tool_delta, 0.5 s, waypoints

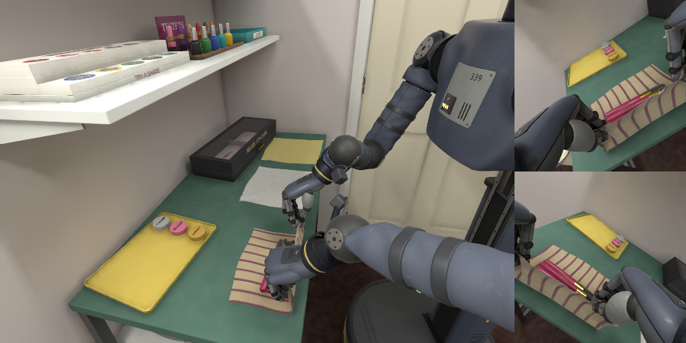R 75 477 552, -4 99 -16, -98 -1 19, 0, tips 15 43 124, 21 52 126, 4 49 126, -13 47 122, -28 49 110. L 35 493 385, 4 99 15, 96 1 -30, 0, tips 14 -42 124, 24 -50 126, 4 -48 126, -12 -47 122, -27 -49 109. Base. Camera 1021, -3 50 87, 100 6 0

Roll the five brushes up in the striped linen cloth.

R496530510532502503501t502521491i499486494m501493496r500501500l500500500 L497477507468503499500t503479491i497512496m501507497r500499500l500499500 B500500500
